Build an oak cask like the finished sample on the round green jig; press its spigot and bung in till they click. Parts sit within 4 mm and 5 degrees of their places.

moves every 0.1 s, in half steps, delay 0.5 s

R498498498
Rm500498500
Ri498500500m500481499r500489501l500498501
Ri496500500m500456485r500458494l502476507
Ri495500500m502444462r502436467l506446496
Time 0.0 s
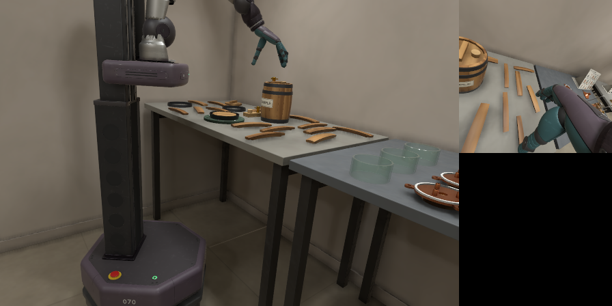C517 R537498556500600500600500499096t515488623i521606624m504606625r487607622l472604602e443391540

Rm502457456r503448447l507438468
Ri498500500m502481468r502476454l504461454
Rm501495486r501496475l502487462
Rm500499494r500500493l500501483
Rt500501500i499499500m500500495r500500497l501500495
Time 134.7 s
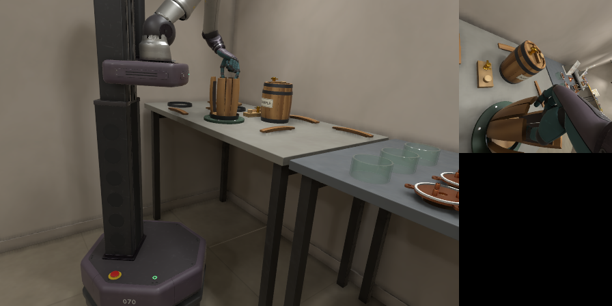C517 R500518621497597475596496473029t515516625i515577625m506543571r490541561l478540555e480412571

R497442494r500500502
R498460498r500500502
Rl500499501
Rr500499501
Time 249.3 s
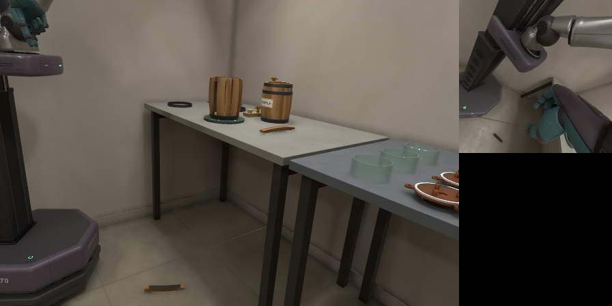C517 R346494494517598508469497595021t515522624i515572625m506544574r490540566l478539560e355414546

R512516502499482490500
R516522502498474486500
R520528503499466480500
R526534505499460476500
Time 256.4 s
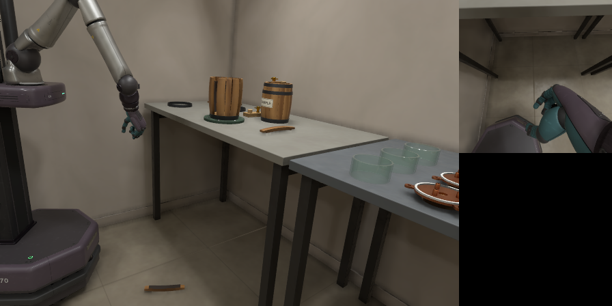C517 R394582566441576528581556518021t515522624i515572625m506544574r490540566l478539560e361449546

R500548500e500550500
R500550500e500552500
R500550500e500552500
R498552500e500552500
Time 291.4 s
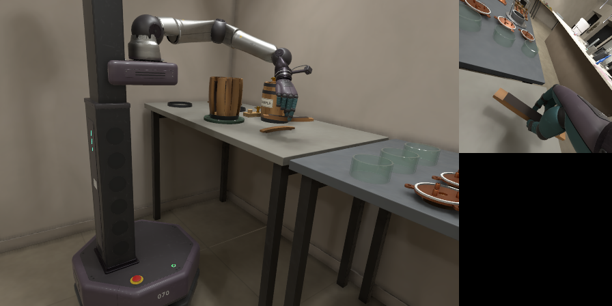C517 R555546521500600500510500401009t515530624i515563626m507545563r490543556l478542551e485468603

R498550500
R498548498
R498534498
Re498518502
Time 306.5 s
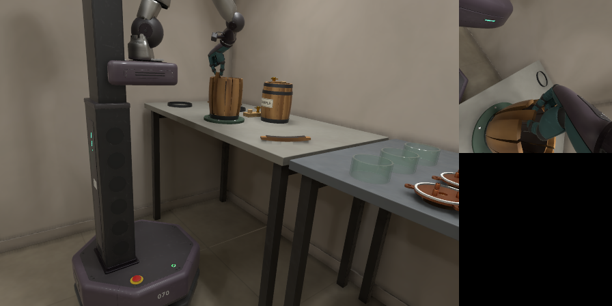C517 R487512599516596521424498566010t515529624i515562625m507546562r489543556l478542551e451395547

hold
hold
R500504498
R500510498
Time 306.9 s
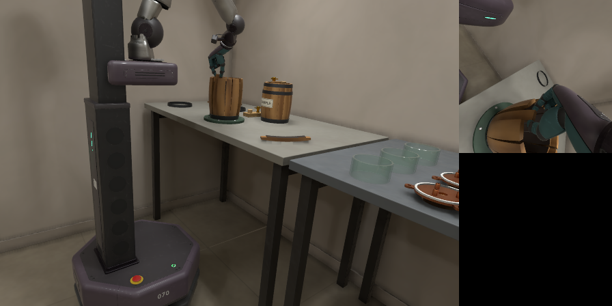C517 R487514599515597521425497566010t515529624i515562625m507546562r489543556l478542551e453396547

R500514500
R498514500
R498512500
R498508498
R500504498
hold
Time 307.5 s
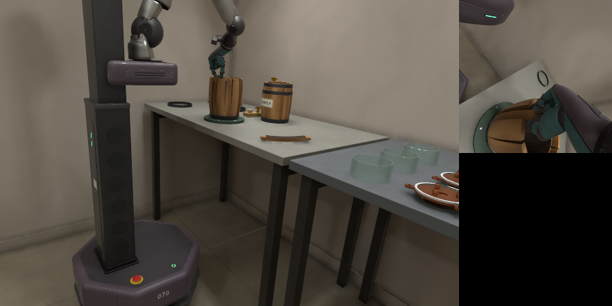C517 R487515599515597521425497566010t515529624i515562625m507546562r489543556l478542551e454396547

hold
hold
Rt501505499i501495499
R498494498t500499500i500499500
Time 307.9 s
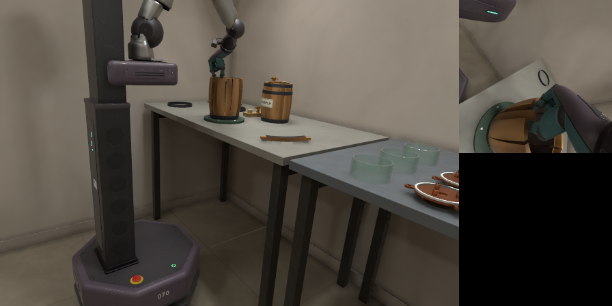C517 R487518599515597521425497566010t515529624i515562625m507546562r489543556l478542551e456397548

R502474500t500498500i500502500
R504454503t500496500i500504500
R506444499t500493500i500509500m500500502r500499502l500499501
R508452489500502500500t500495500m500497504r500498506l501497503
R520478468500508502500i500505500m500498508r500499504l500499504
R532508444500516502500m499498507r501497504l501499503
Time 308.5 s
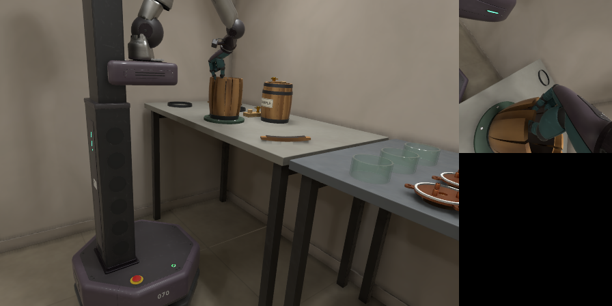C517 R487517599515597521425497566012t515528624i515563626m507546562r489543556l478542551e456397548

R547534415500522502500m499500506r500499505l501500506
R558550397498528502500m499500505
R565558386497530504500m500500502
R566560382497532504500m500501502r500500502e566530472
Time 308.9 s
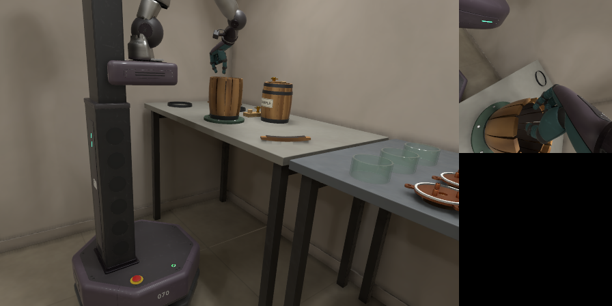C517 R489509598515597521425497566021t515522624i515571626m507544565r490541559l478540553e450395547

R566560380497532504500r500500501e569534469
R566560382498532502500e567540462
R566560382498532502500e567546454
R566560382498532502500e565552450
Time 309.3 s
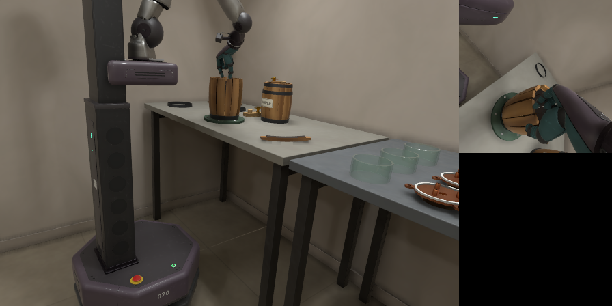C517 R497515583517597518435497576021t515522624i515572626m506543573r490540565l479539559e454396544

R566560382497530504500e563556448
R566560382499530504500e560560445
R566560384499532504500e556564443
R566560384500532502500e552568442
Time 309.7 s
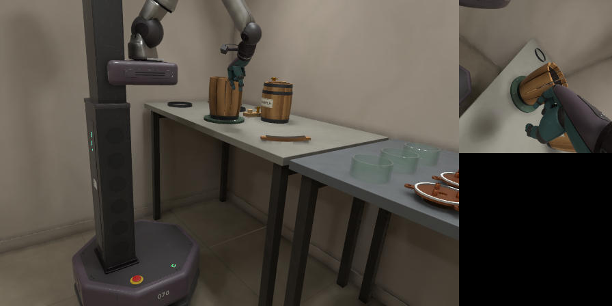C517 R510526562517597514452496588021t515522624i515572626m506544574r490540566l479540559e467403537

R560566393498530502500
R551570406498524502500
R534568438500516500500
R517558466500510500500
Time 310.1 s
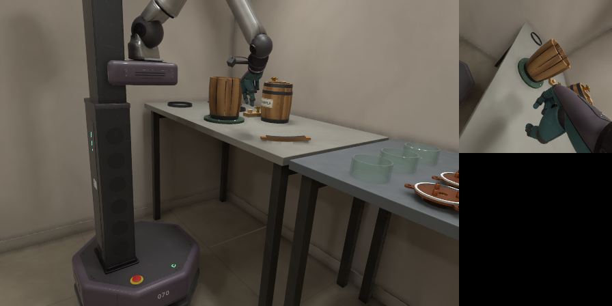C517 R522537540517598510470495595021t515522624i515572626m506544574r490540566l479540559e478413528

R505536491
hold
R498502502
hold
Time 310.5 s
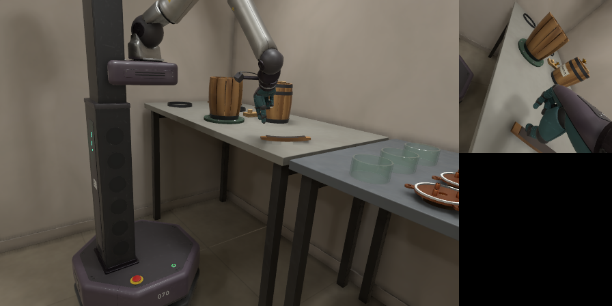C517 R532550521516598507487495599021t515522624i515572626m506544574r490540566l479540559e487426518

hold
hold
hold
R498498502
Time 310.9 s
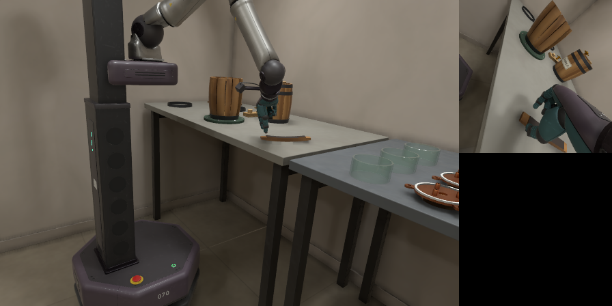C517 R534556519516598507490495599021t515522624i515572626m506544574r490540566l479540559e491433513

hold
hold
R498516502t500499500i499501500
R496532499498500500500
R496544499i500501500
R496540499498500498500
R496526501
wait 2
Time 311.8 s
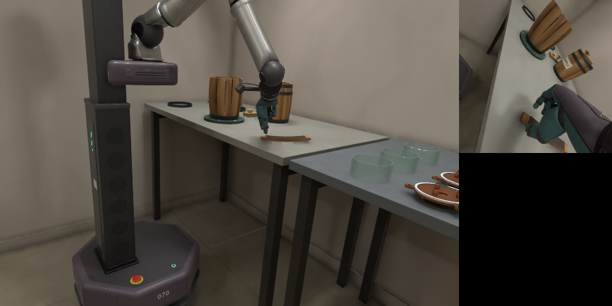C517 R534557519516598506490495599022t515521624i515572626m506544574r490540566l479540559e491433513

hold
R498500500t501505500i500494499
hold
hold
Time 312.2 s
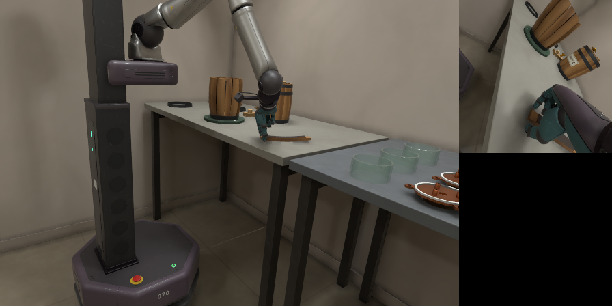C517 R534564519517598505490496599023t515521624i515573626m506544574r490540566l479540559e493438512

Rt500504500i500496500
Rt500503500
Rt500503500
Rt500504500i500497500
Rt500504500i500496500
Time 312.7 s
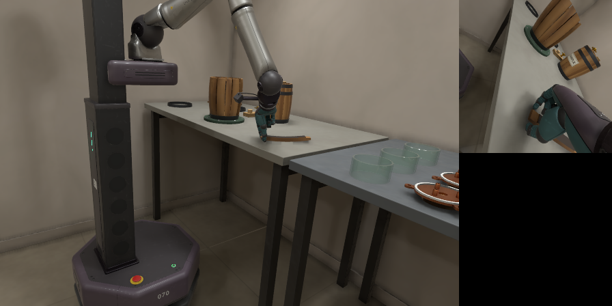C517 R534564519517598505490496599018t515524624i516569625m506544574r490540566l479540559e493438511

Rt500504500
R498496502t500502500i500499500
R500474502t501507498i501495498m500500499r500501499l500500499
R502446500498500502500t501511497i501490497m500500497r500500497l500500497e487462522
R504416501t501512496i501488496e478444531
R504402503t501512497i501488497m500500497r500500497
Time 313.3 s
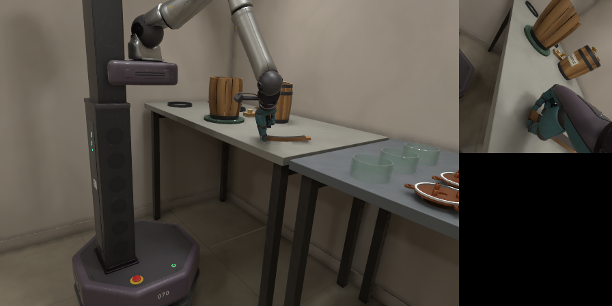C517 R533564519517598505490496599011t515529625i516564625m506544574r490540566l479540559e493438512

R508394503m500500497r500500497l501501498
R512394502498498502500m500500497l501501498
R520394503i502488496m500500497r500500497l501501498
R526398503498500502500m500500497r500501497l500500498
